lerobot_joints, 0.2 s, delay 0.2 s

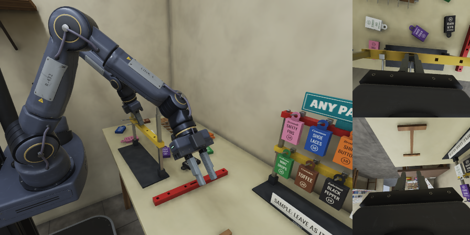R joints -15 31 -46 99 -58 43 106, 453 -521 228, 5 -70 -72, 100 6 1, 29. L joints -43 36 -7 105 -36 42 65, 446 -12 201, 31 2 -95, 6 -100 0, 13. Torso joints 512. Base. Camera 201 -821 559, 45 81 -38, 87 -49 -2
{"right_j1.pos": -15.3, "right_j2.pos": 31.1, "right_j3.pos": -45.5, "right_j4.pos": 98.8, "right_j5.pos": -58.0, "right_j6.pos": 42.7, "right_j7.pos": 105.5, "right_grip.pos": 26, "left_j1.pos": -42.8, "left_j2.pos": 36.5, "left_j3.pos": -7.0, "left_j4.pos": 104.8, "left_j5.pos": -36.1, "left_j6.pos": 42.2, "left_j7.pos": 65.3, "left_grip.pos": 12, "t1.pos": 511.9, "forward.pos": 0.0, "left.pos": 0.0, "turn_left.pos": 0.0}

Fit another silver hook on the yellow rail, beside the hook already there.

{"right_j1.pos": -15.3, "right_j2.pos": 31.1, "right_j3.pos": -45.5, "right_j4.pos": 98.8, "right_j5.pos": -58.0, "right_j6.pos": 42.7, "right_j7.pos": 105.5, "right_grip.pos": 26, "left_j1.pos": -42.7, "left_j2.pos": 36.5, "left_j3.pos": -7.0, "left_j4.pos": 104.8, "left_j5.pos": -36.1, "left_j6.pos": 42.2, "left_j7.pos": 65.2, "left_grip.pos": 25, "t1.pos": 511.9, "forward.pos": 0.0, "left.pos": 0.0, "turn_left.pos": 0.0}
